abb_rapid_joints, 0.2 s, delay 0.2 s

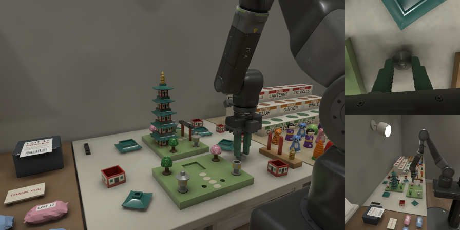R joints 6 44 111 0 25 -6, 424 -100 26, 0 0 -100, 0 -100 0, 27. Torso joints 474. Base. Camera -72 392 333, 86 -43 -26, -45 -89 -2
MoveAbsJ [5.5,44.2,110.8,0.1,25.0,-5.7], vmax, fine, tool0;
g_MoveTo 26.5;
Set_torso [473.8];
Set_base [0.0,0.0,0.0];

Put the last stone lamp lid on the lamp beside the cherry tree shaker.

MoveAbsJ [5.5,44.2,110.8,0.2,25.1,-5.7], vmax, fine, tool0;
g_MoveTo 19.5;
Set_base [-0.1,0.2,0.0];
